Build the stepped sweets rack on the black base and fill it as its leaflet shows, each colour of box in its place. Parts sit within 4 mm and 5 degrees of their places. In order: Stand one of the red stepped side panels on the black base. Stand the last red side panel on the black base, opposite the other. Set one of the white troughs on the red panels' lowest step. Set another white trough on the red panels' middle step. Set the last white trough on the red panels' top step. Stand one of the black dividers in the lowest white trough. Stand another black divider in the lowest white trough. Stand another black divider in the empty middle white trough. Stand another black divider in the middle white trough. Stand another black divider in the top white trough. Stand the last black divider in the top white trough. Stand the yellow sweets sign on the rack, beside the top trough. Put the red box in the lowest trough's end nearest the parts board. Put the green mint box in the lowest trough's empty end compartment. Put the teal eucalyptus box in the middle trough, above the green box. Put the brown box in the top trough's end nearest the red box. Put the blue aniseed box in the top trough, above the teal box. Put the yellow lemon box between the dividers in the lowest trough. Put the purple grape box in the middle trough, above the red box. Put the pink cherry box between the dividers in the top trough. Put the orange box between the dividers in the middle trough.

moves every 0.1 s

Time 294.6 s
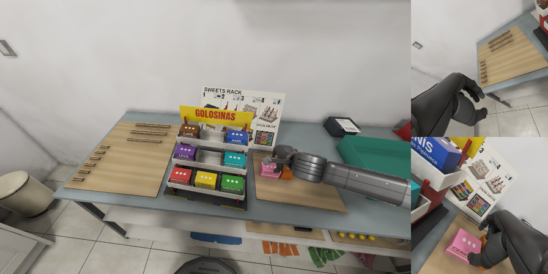C543 R573629347504598520515479597036t515512624i515581625m506544574r490540566l478539559e629567267 L386580279500600500522500402018t513471624i521438625m504438625r490460566l478461560e383569187

hold
hold
hold
R499507502t500497500i500503500
R498514503500500501500
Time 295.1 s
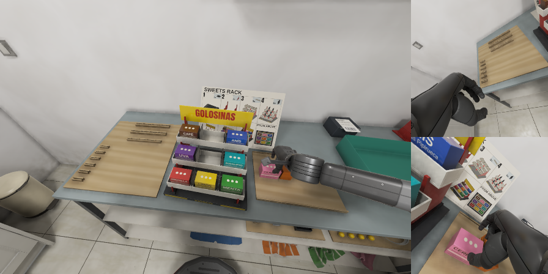C543 R573631348503598521515479597038t515511624i515583625m506544574r490540566l478539559e629568268 L386580279500600500522500402018t513471624i521438625m504438625r490460566l478461560e383569187

R498520502
R499521501e497506503
R500516501
R501509501
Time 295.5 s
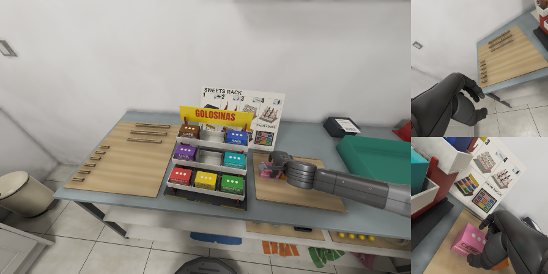C543 R572638348503598521515479597040t515509624i515584625m506544574r490540566l478539559e627571269 L386581279500600500522500402018t513471624i521438625m504438625r490460566l478461560e383569187

R501504501
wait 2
R500500501
hold
Rt500506500i500495500
hold
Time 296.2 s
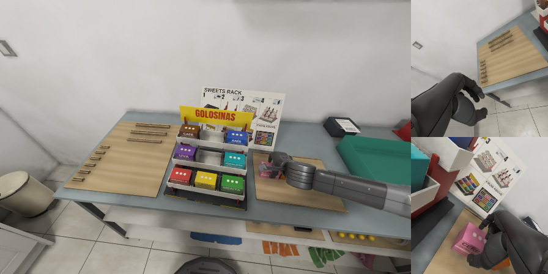C543 R572639348503598521515479597038t515510624i515583625m506544574r490540566l478539559e627571269 L386581279500600500522500402018t513471624i521438625m504438625r490460566l478461560e383569187

Ri500495500
Rt500504500i500495500
Rt500503500i500495500
Rt500503500i500500501
Rt500504500i500496500
Rt501512498i502487498m500500498r500501498l501500498
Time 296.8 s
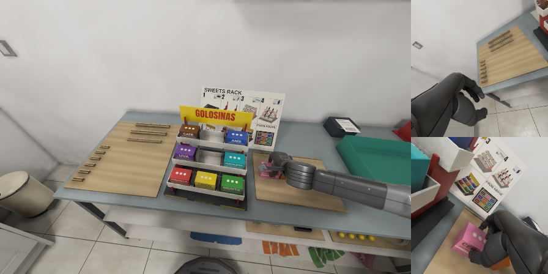C543 R572639348503598521515479597029t515516625i515577626m506544574r490540566l478539559e627571269 L386581279500600500522500402018t513471624i521438625m504438625r490460566l478461560e383569187

Rt502520496i503478495m500500497r500500497
Rt502522495i503477494m500500497r500500497l501501497
R501495501t501524495i502476494m500500497r500500497
R501485501m500500497r500500497l500500498
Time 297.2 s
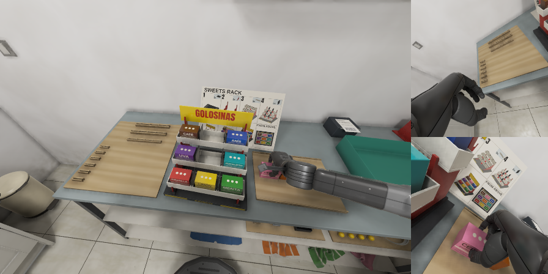C543 R572638348503598520515479597027t515517624i515575625m506544570r490540562l479540556e627571269 L386581279500600500522500402018t513471624i521438625m504438625r490460566l478461560e383569187

R500476501t502524495m500500497r500500497l500500498
R500474501m500500497r500500497l500500498
R500480501
R501489501i503478495m500500497r500501497l500501498
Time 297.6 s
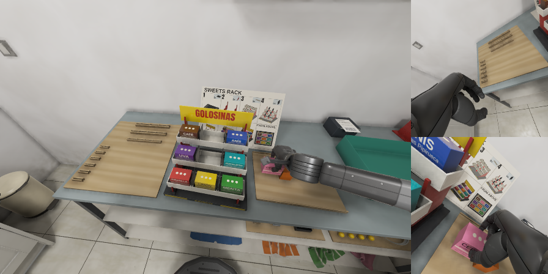C543 R572629348503598521515479597027t515517624i515575625m506544566r490540559l479540554e629568268 L386581279500600500522500402018t513471624i521438625m504438625r490460566l478461560e383569187

hold
Rm500500497l500501498
Rm500501498r499501499
R500497501
R500487500
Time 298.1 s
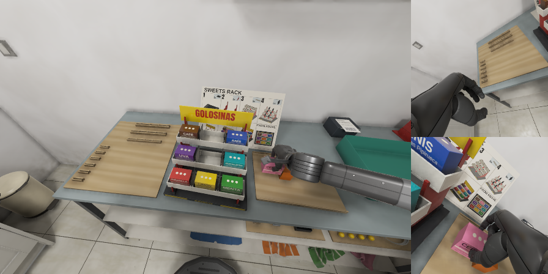C543 R572628348503598521515479597028t515517624i515575625m506545563r490542556l478541551e629567268 L386581279500600500522500402018t513471624i521438625m504438625r490460566l478461560e383569187

R499473498r500502499
R499457495e506479495
R499446493
R499440493
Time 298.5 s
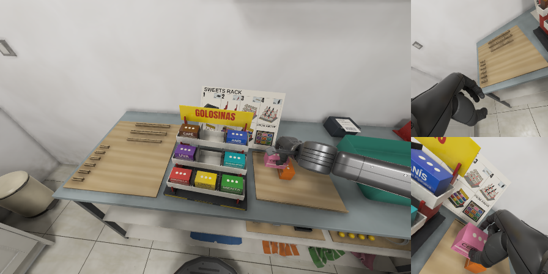C543 R572613346503598521515479597028t515517624i515575625m506545563r490543556l478541551e631560266 L386580279500600500522500402018t513471624i521438625m504438625r490460566l478461560e383569187

R497439494
R492440496
R484443500e492476514
R469455507e482476530
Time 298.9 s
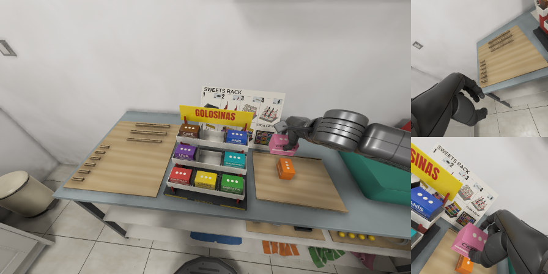C543 R568590344503598521515479597028t515517624i515575625m506545563r490543556l478541551e630552267 L386580279500600500522500402018t513471624i521438625m504438625r490460566l478461560e383569188

R455468514
R445484520499500500500
R443493523499501500500
R443500523e453493547
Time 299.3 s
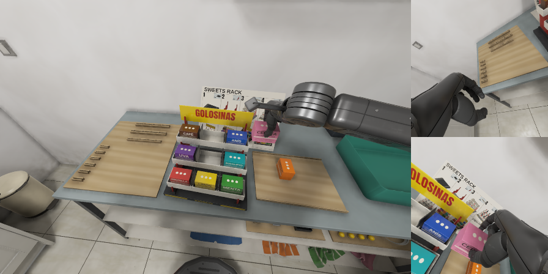C543 R549581350503598520515480597028t515517624i515575625m506545563r490543556l478541551e617547285 L386580279500600500522500402018t513471624i521438625m504438625r490460566l478461560e383569187

R442500523e449492543
R444500522500500500500e449495537
R444500522499501501500e447498533
R444500522e446498528
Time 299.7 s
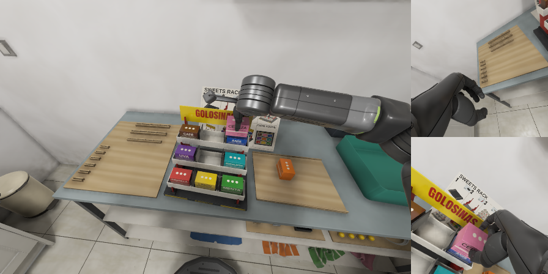C543 R526582358503598519516481597028t515517624i515575625m506545563r490543556l478541551e596545300 L386581279500600500522500402018t513471624i521438625m504438625r490460566l478461560e383569187

R446500521e446497523
R458505516500500500500
R473510511
R489509506
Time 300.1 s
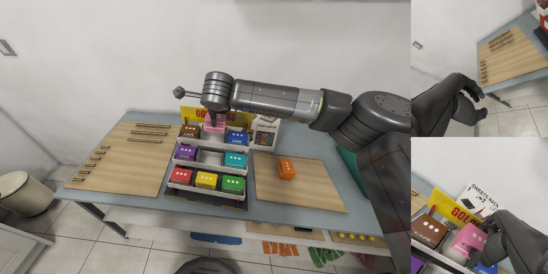C543 R508584364503598517517482597028t515517624i515575625m506545563r490543556l478541551e579545307 L386581279500600500522500402018t513471624i521438625m504438625r490460566l478461560e384569187

hold
hold
hold
hold
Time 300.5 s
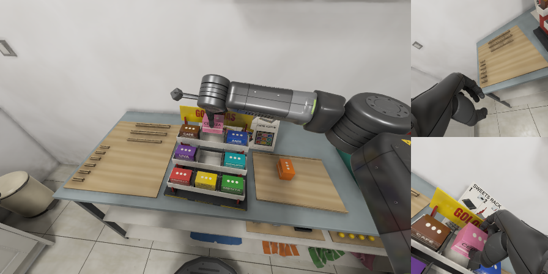C543 R507585365503598518517482597028t515517624i515575625m506545563r490543556l478541551e578546307 L386581279500600500522500402018t513471624i521438625m504438625r490460566l478461560e383569187

R501504499500501500500
R502510499
R502518500
R502522501500501501500
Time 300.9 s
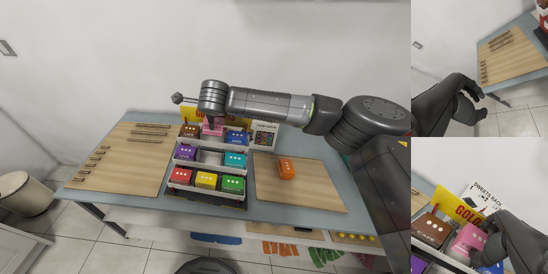C543 R507589365503598518518482597028t515517624i515575625m506545563r490543556l478541551e578548307 L386581279500600500522500402018t513471624i521438625m504438625r490460566l478461560e384569187

R502524501
R502524501
R502521502e498507501
R501517502e498506501
